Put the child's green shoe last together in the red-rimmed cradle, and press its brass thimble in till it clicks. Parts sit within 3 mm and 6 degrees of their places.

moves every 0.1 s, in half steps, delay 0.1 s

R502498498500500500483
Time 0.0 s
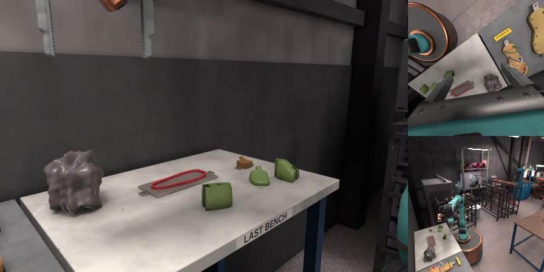C512 R472493351500600500408500462110

R511508506500498500500
R522522521502496500500
R535540538502486502500
R544552552505472503500
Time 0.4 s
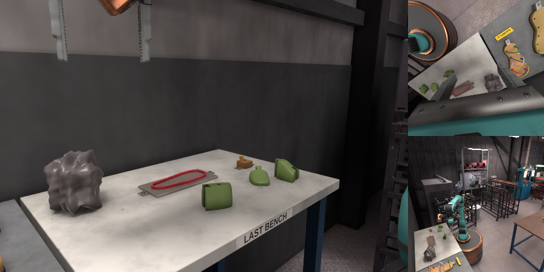C512 R474496354500600500409500459093

R549558557507462504500
R549560557507454506500
R548558555507452506500
R546556555507452506500
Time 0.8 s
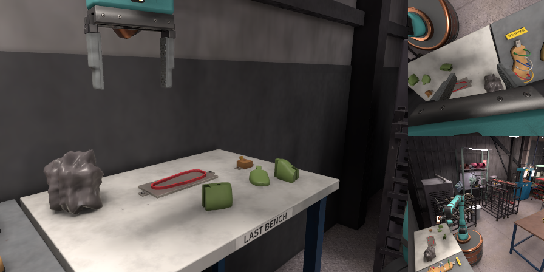C512 R481506363497600503421500439093

R546556553509452508500
R544556552509452508500
R544556552507452508500
R544554552507452508500
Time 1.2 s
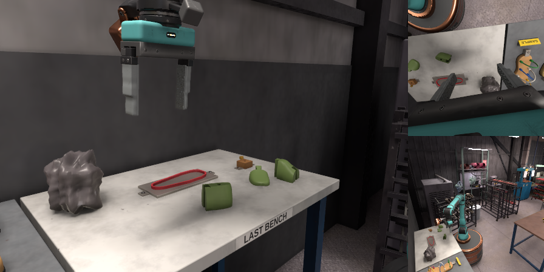C512 R488516372492600506440500420093

R544556552504452509500
R545554550504452509500
R545554550504452509500
R545556550504452509500
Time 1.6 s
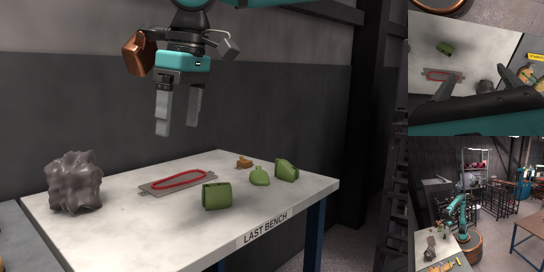C512 R495525380486599505465500406093

R544556552504452511500
R545556550502452511500
R543554550500452510500
R543554548500452510500
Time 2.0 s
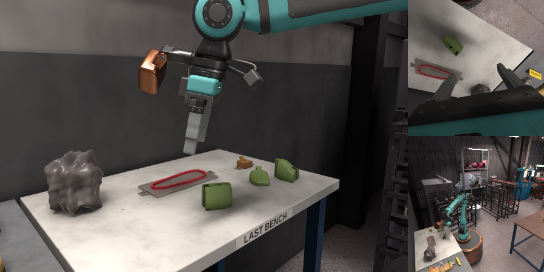C512 R502535389480598501492499400093

R545558550500454510500
R548562553500456508500
R547558551501466506500
R540550543501478504500
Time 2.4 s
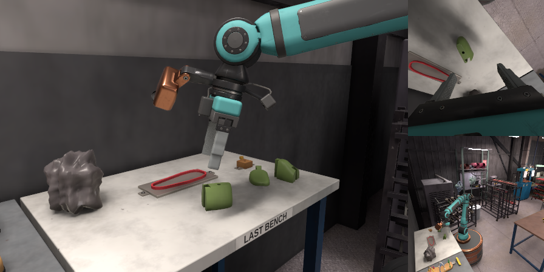C512 R509545397475597495517499401093

R528534531502488502500
hold
R509506506
hold
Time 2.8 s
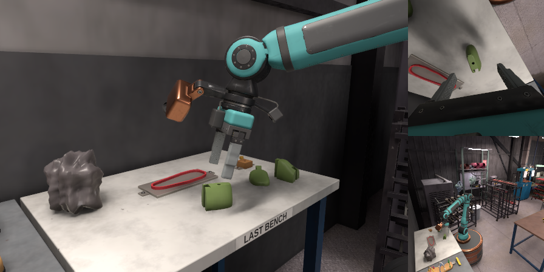C512 R513549401475597494522500402093

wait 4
R500496498
hold
hold
hold
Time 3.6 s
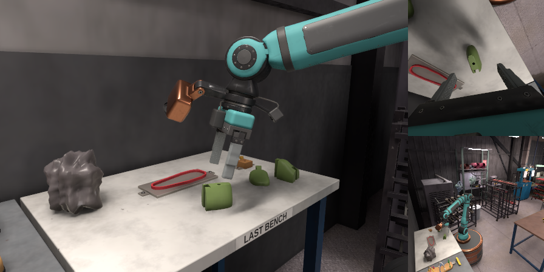C512 R513549401475597494522500402093

R502520500500496500500
R501542504500490500500
R497560505500488500500
R495566505500488500500
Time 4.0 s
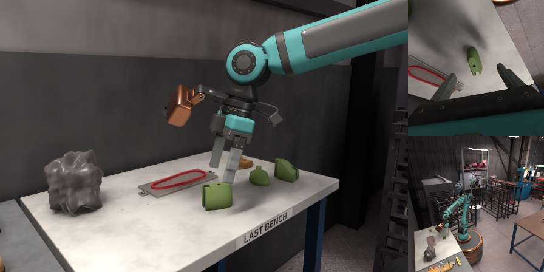C512 R513554402475597493526500403093

R494568501
R494564499500496500468
R495550497
R497532497
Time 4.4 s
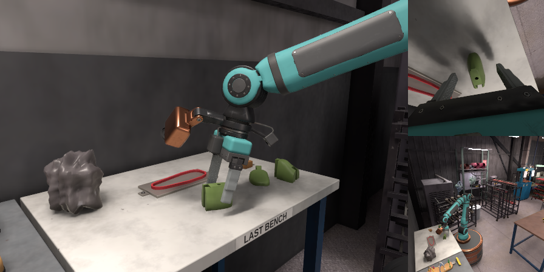C512 R512565402475597492529500404068

R498518498
hold
hold
R500498498500500500469
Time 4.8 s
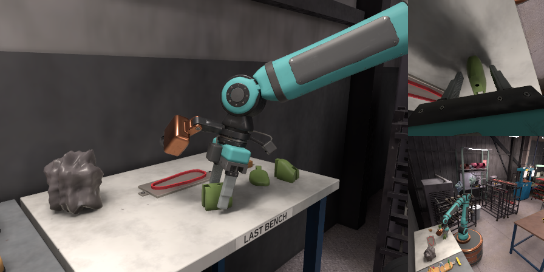C512 R511567402475597492529500404061

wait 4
R500498498500500500491
hold
hold
R495474503
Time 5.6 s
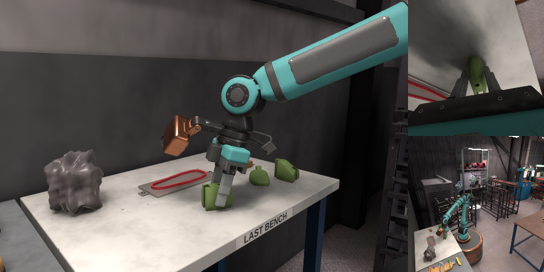C512 R511567402475597492529500404036

R490452508500504500500
R482444517500516500500
R477452520500530500500
R475466521502542500500
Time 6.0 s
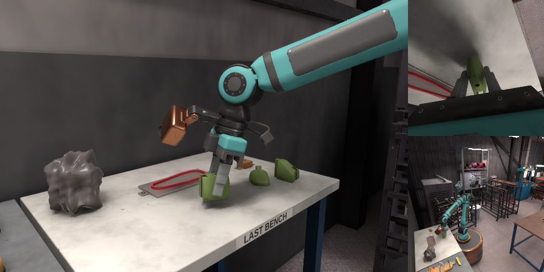C512 R509560404475597494522499402036

R477476520502548500500
R480482516502552500500
R482486517500552500500
R482490517500552500500
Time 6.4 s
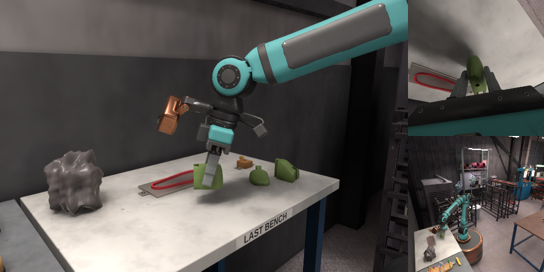C512 R505557408475597501494500400036

R482492517502552502500
R482492517502550502500
R484492517502550500500
R484494517500550500500
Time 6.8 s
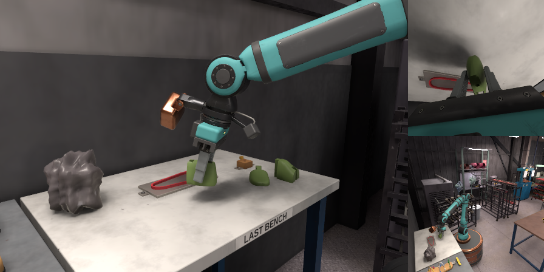C512 R502556411475596509465500406036

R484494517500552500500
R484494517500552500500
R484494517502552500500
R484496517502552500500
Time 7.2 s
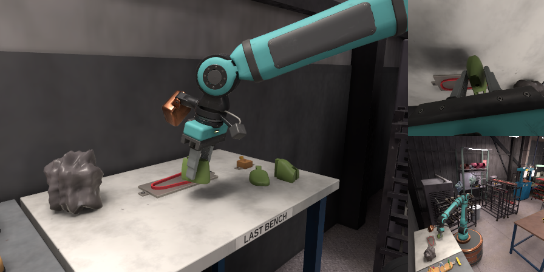C512 R499555414479597515439500420036

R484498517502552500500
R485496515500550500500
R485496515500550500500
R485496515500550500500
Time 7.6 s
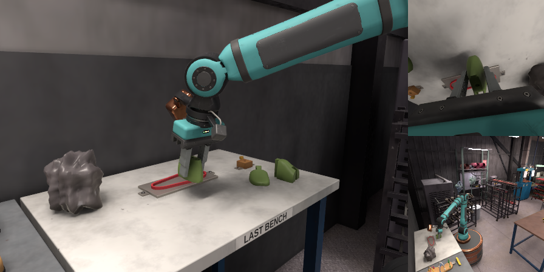C512 R496555417484597521419500441028

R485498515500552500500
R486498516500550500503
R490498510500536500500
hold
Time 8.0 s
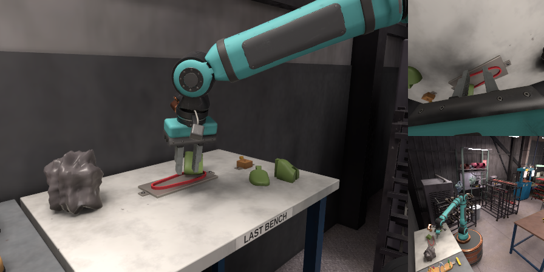C512 R494555419491597524406499466030

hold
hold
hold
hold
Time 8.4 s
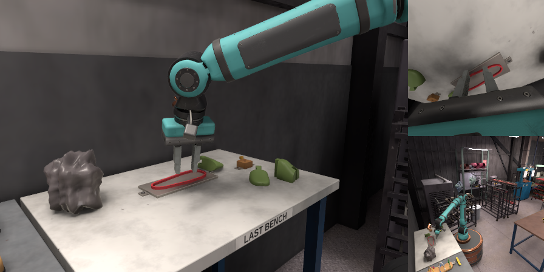C512 R494555419491597525405500468030

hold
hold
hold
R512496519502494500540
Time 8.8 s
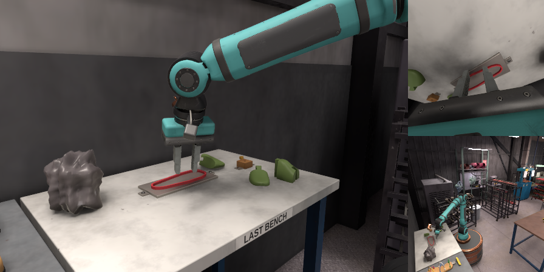C512 R494555419491597525405500468030

R520494539506486501540
R525494556510474502540
R526494559514464503522
R523494554515458505500
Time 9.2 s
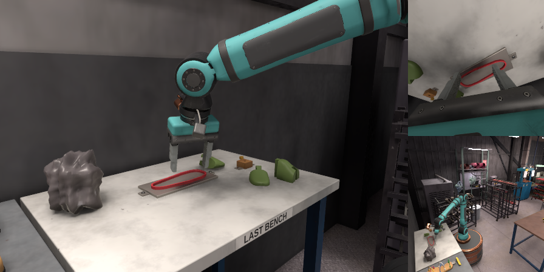C512 R497555427488595527410501457089

R520492549517454506500
R519492547517454508500
R517494546516452510500
R517492545516452512500
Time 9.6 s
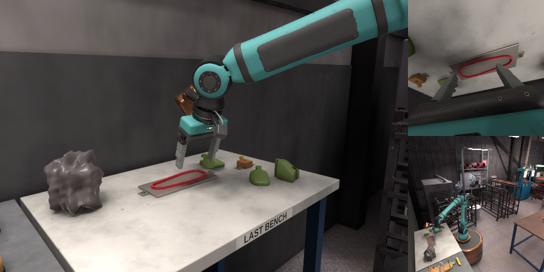C512 R499554435477592531424502435089

R517494545516452512500
R518492543516452512500
R516492542516452514500
R516492542513452515500
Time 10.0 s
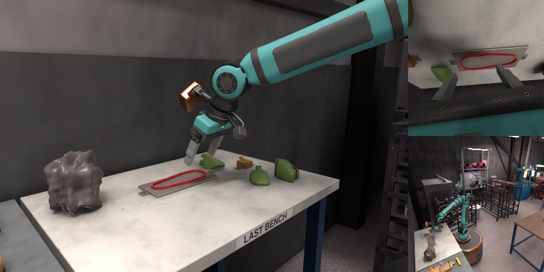C512 R502554442462588530444504417089

R516492542513452517500
R516492542511452517500
R516494540509454516500
R516494540507452516500
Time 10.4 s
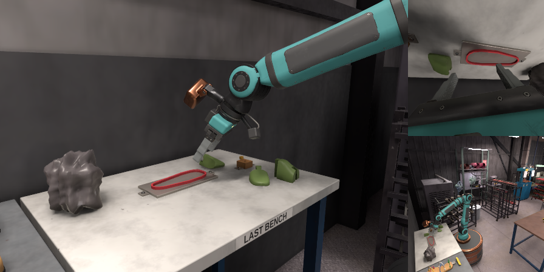C512 R504553449448582522468506405089

R516492538506452518500
R516492538506452518500
R516490538506452520500
R517490536504452519500
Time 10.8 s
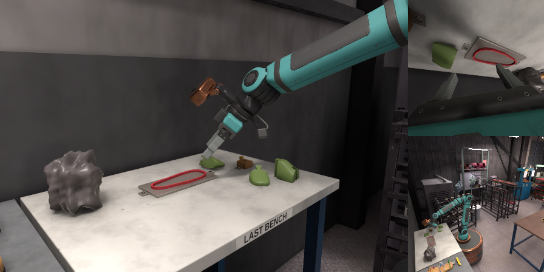C512 R507552455436576509494507400089

R517490536502452521500
R519492537500452520500
R519492537498452520500
R521492535496450518500
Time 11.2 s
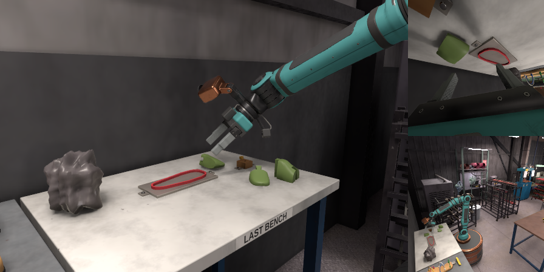C512 R510551461427568491520508402089

R521490535496450518500
R524490534494452517500
R523492536492452517500
R527492538490454516500
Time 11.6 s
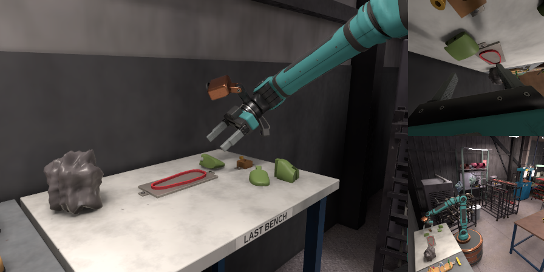C512 R514550467427560469545509411089

R528492543491456514500
R529494547492466510500
R527494545492476507500
R520496533495486503500
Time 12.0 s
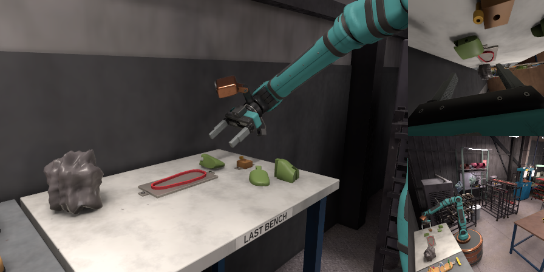C512 R518549475431554451562509422089

hold
hold
hold
hold
R491512494503496497500
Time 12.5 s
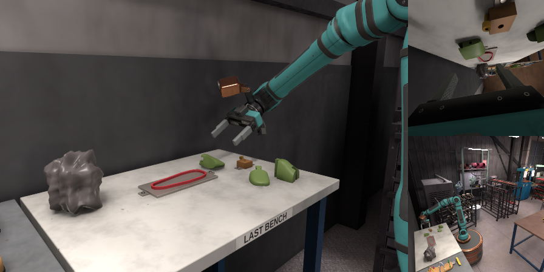C512 R519549477432553449564509424089

R482528488508494493500
R475544484510490492500
R473550482512490490500
R474550480510492492500
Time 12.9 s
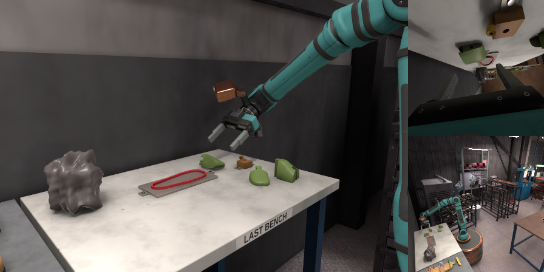C512 R516555475437558448568509427089

R474550480
R476546481
R479540481
R487530485
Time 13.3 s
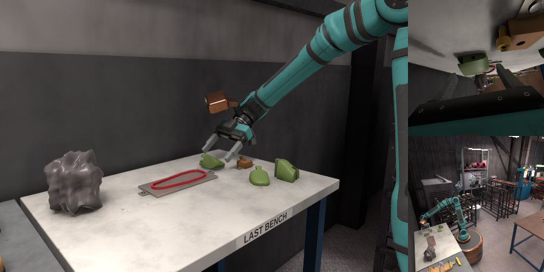C512 R512563472439560449570509429089

R490520488
hold
hold
hold
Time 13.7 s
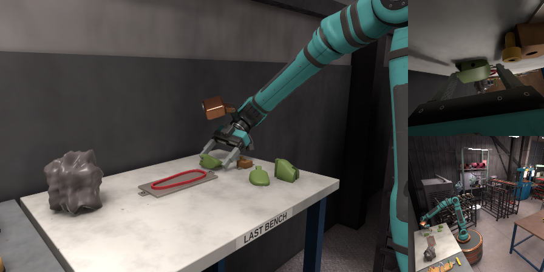C512 R510566471439560449570510429089

R502498500500500500469
hold
hold
R500498498
hold
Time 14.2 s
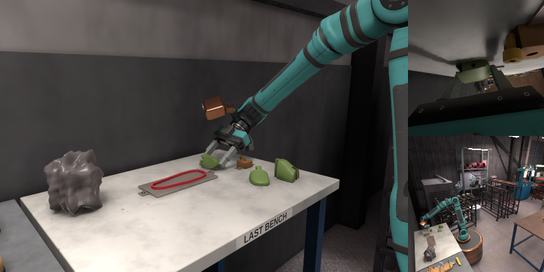C512 R510566471439560449570509429064

hold
R500474490502500500491
R497452477502500498500
R491440447510504492500
R487446417517508485500
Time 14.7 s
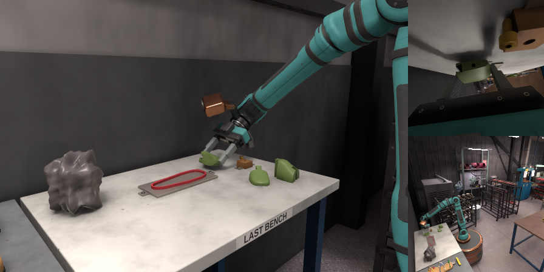C512 R510560468440562450569510429064

R486464403525512477500
R486478403531514472500
R488490410531516468500
R488496412532518466500
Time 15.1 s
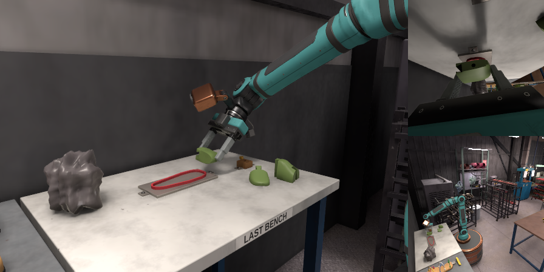C512 R507556453448577465566510425064

R490498412532518464500
R492500410532518464500
R492498412530516463500
R492498412528518463500
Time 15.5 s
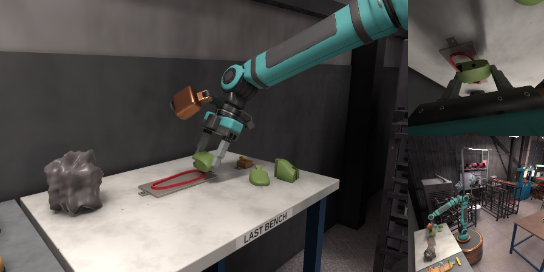C512 R505557438463592484560510421064

R492498412527518461500
R492498412527518461500
R494498411525518460500
R494498411523518460500
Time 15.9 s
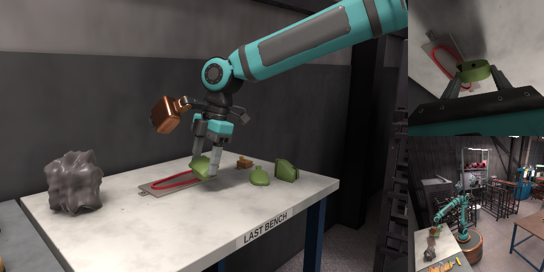C512 R503557424485599501554510417064

R494498411521520457500
R494498411521520457500
R495496409520520455500
R497496407518520455500
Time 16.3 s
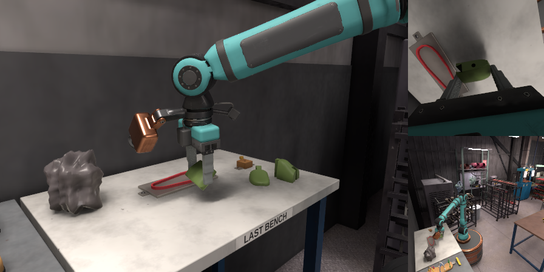C512 R502557410510599514547508412064

R495496407516520454500
R495498407516520454500
R496500405514522454500
R496506403513522456500
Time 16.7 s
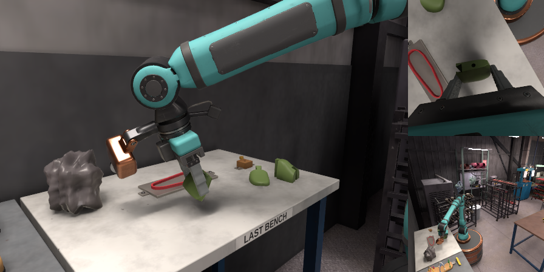C512 R501557395536591521538506408064

R495522407510518461500
R495538417506514471500
R496542442502508480500
R498534469500506490525
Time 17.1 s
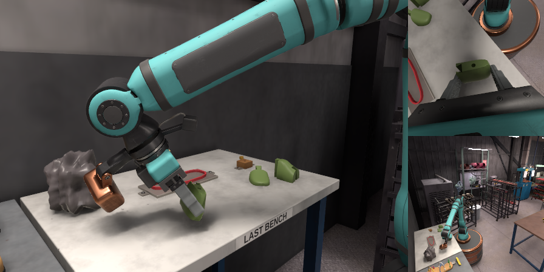C512 R500562381554582521531504405064

R502520488
R503508497
hold
hold
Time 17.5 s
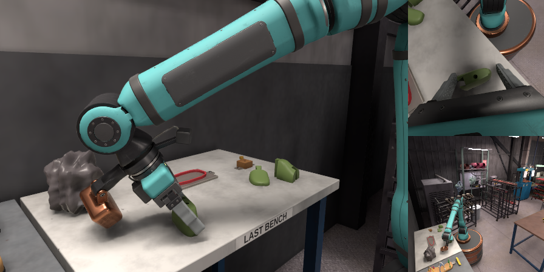C512 R500565379556580520530503405089

hold
R493476496
R485456495500498502500
R480446496496488507500
R480452498495478515504
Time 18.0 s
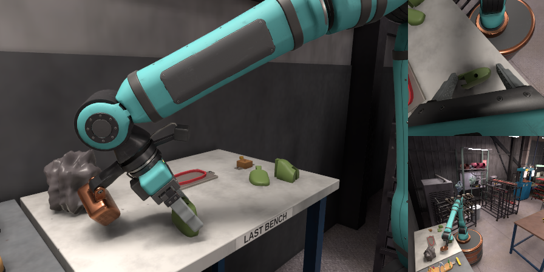C512 R498561379555581520531503405089

R484464499491470523500
R486478499488466526500
R488486499486462528500
R490488500484462527500
